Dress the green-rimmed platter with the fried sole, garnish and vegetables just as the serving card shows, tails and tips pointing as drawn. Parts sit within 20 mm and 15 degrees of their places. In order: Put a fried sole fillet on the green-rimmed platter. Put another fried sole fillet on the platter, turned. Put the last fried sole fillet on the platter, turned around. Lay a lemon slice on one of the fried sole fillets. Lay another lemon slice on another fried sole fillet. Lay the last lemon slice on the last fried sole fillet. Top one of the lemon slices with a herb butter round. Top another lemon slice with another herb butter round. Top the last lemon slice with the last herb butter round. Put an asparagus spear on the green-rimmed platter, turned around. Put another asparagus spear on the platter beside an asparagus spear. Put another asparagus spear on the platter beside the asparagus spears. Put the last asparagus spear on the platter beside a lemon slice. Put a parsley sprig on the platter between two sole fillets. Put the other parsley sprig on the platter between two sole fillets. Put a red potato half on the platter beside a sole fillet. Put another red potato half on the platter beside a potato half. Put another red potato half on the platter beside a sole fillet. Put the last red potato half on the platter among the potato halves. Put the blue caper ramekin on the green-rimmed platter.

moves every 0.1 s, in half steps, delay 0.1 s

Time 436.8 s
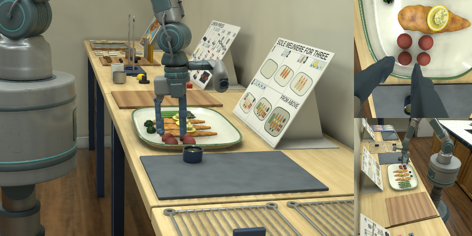C514 R507591587508600500599492507040e459443599

R543478409498434502500
R538496415498436502500
R533500427498444502500
R524506443497456501500
R518514460497468501500
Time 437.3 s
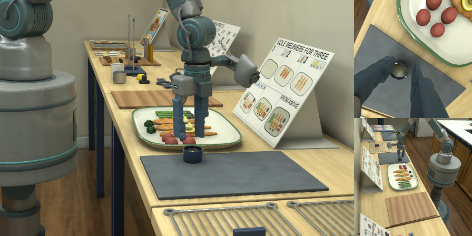C514 R517590565504600503582495557040e462449587

R510512478498482499500
R503502492
hold
hold
R497500505500500500520
